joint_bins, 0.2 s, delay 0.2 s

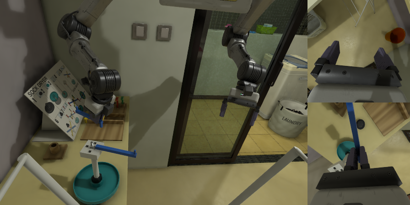R joints 7 45 -50 109 26 -97 -23, 299 -313 238, -10 -32 -94, -95 30 -1, 10. L joints -46 -6 0 131 7 -56 146, 196 198 274, 48 -12 -87, -42 -90 -11, 94. Torso joints 758. Base. Camera 777 -31 645, -84 -13 -53, -20 98 8

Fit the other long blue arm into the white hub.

146 125 121 117 128 131 99 1 128 128 128 128 128 128 128 255 128 128 128 128
